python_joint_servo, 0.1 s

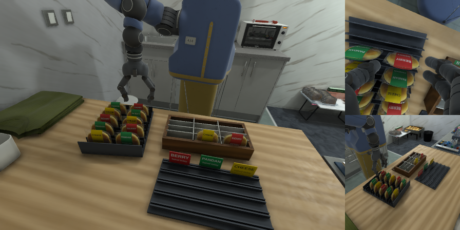R joints 127 38 -126 131 -64 13 63, 579 -189 130, 1 0 -100, -41 91 0, 85, tips 0 -55 177, 15 53 178, -15 53 178. Torso joints 603. Base. Camera 1167 160 503, -79 -23 -57, -31 95 5
arm.servo_j([2.208, 0.670, -2.195, 2.295, -1.109, 0.230, 1.097])
arm.gripper.move(0.085)
arm.move_thumb(0.000, -0.055, 0.177)
arm.move_index(0.015, 0.053, 0.178)
arm.move_middle(-0.015, 0.053, 0.178)
torso.move(0.603)
base.move(0.000, 0.000, 0.000)

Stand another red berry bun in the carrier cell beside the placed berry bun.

arm.servo_j([2.201, 0.671, -2.196, 2.293, -1.106, 0.226, 1.095])
arm.gripper.move(0.086)
